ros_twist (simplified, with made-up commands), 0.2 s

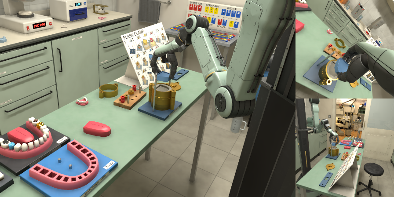R 155 -448 1031, -10 -9 -99, 66 -75 0, 50, tips 20 21 149, 30 89 150, 8 89 150, -13 52 67. Base. Camera 567 557 1489, -28 -83 -48, -95 29 6

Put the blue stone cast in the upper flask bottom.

twist: {linear: {x: 0.008, y: 0.005, z: -0.119}, angular: {x: 0.00, y: 0.00, z: 0.00}}
gripper: {position: 0.035}
thumb: {thumb_x: 0.000, thumb_y: 0.000, thumb_z: 0.000}
index: {index_x: 0.000, index_y: 0.000, index_z: 0.000}
middle: {middle_x: 0.000, middle_y: 0.000, middle_z: 0.000}
ring: {ring_x: 0.000, ring_y: 0.000, ring_z: 0.000}
cmd_vel: {linear: {x: 0.000, y: 0.000}, angular: {z: 0.00}}
